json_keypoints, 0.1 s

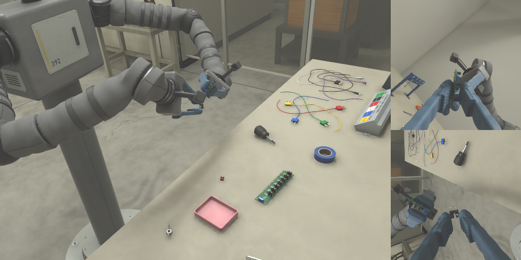R 602 -17 1045, 2 76 -64, 20 -63 -75, 11. L 607 56 1065, 34 -87 37, -79 -4 61, 9. Camera 1027 -682 1490, -46 70 -55, 86 49 -9
{"right": {"points": [600.1, -108.5, 1121.9, 599.0, -6.8, 1056.3, 605.3, -26.7, 1032.9]}, "left": {"points": [566.2, 160.2, 1020.1, 595.0, 55.7, 1073.6, 618.1, 57.0, 1055.7]}}

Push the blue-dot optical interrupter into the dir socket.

{"right": {"points": [579.4, -100.2, 1139.8, 584.2, 10.9, 1092.5, 579.5, -2.4, 1068.9]}, "left": {"points": [583.9, 165.7, 1028.8, 592.1, 56.3, 1078.6, 608.3, 54.0, 1066.8]}}
